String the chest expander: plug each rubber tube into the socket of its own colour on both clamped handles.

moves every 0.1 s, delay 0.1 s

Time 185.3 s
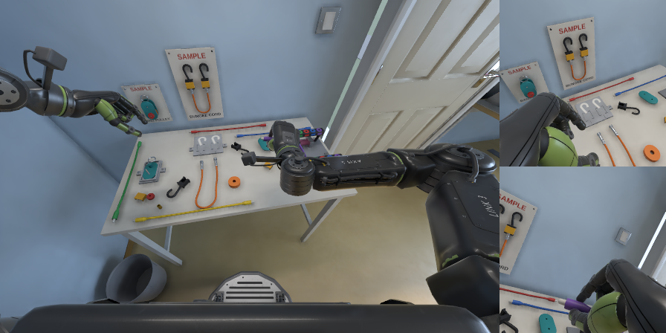C550 R513581353482574564510436576003t518534624i516560626m506545563r490543556l478542551e598556300 L423566344549587504509500400022t515479625i515428625m507456574r490460566l479461560e365545252 E500550

R507476498505487488500
R506478498505487488500e518478486
R506479499505487488500
R506481499505487488500
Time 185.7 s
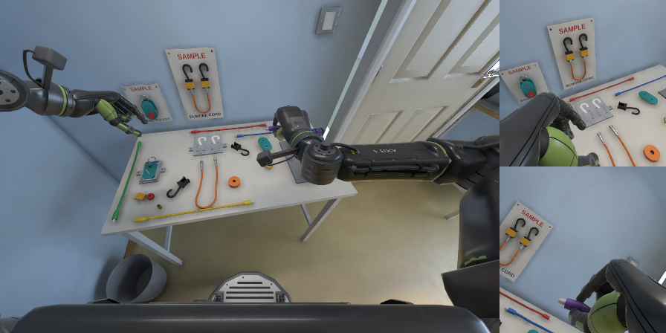C550 R515570353483572567483431570003t518534624i516560626m506545563r490543556l478542551e606547293 L423566344549587504509500400022t515479625i515428625m506456574r490460566l479461560e365545253 E500550

R505480498505487488500
R502480497505487488500
R495481495505487488500
R488482492505487488500e500480497
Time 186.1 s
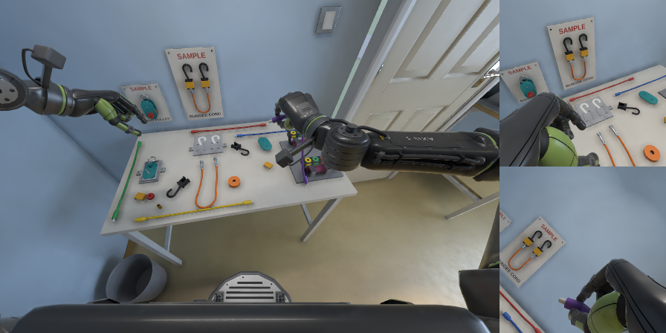C550 R516562352483570569458431559003t519534624i516560626m506545563r490543556l478542551e611540288 L423565344549587504509500400022t515479625i515428625m506456574r490460566l479461560e365545253 E500550

R480483490505487488500e494478503
R475484488505487488500e489478507
R472487487505487488500e486479509
R471487487505487488500
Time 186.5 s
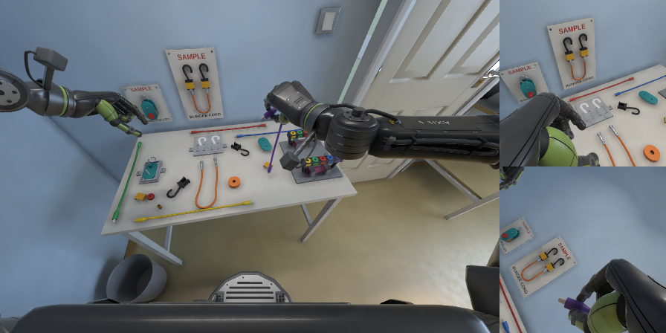C550 R507556348482568571436437544003t519534624i516560626m506545563r490543556l478542551e608531290 L423566344549587504509500400022t515479625i515428625m507456574r490460566l479461560e365545253 E500550

R470488486505487488500
R469488486505487488500
R470488486505487488500
R470487486505487488500e476469504
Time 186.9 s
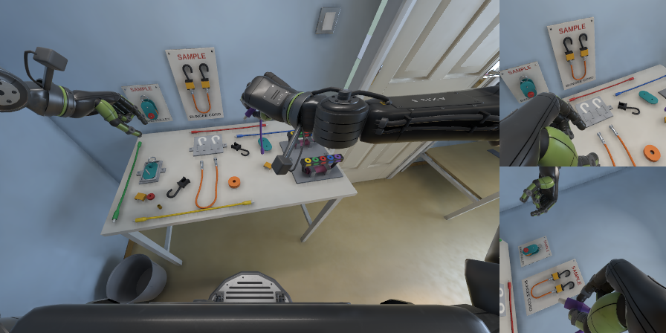C550 R494552343480566573418448525003t519534624i516560626m506545563r490543556l478542551e599521294 L423566344549587504509500400022t515479625i515428625m507456574r490460566l479461560e365545252 E500550

R470487486505487488500e475467501
R470487486506487488500e473467499
R470488486505487488500e472467497
R470487486505487488500
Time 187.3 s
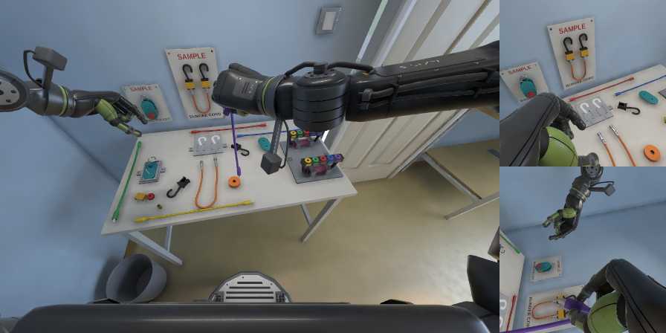C550 R481547337478564574407463504003t519534624i516560626m506545563r490543556l478542551e588506294 L423566344549587504509500400022t515479625i515428625m507456574r490460566l479461560e365545253 E500550

R470487486505487488500
R471488486505486488500
R470487485505486488500
R471488485505487488500t501512496i502489496
